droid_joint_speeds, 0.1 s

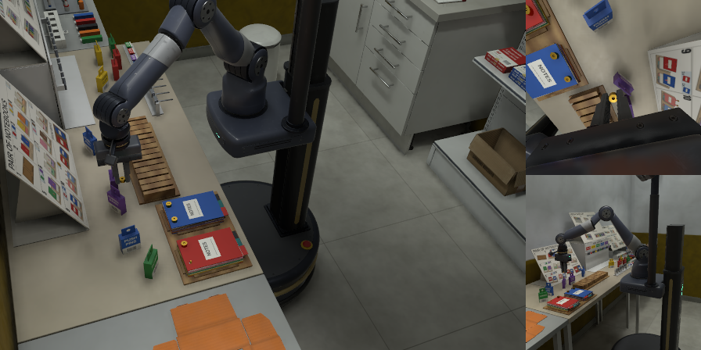R joints -33 47 66 0 68 -54, 517 294 130, -1 0 -100, 100 -5 -1, 14. Torso joints 507. Base. Camera 652 1420 1182, -32 -66 -68, -92 38 7

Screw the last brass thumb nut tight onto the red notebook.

[-0.34, 0.11, -0.15, -0.04, 0.06, -1.23, 1.00, 0.000, 0.000, 0.000, 0.00]
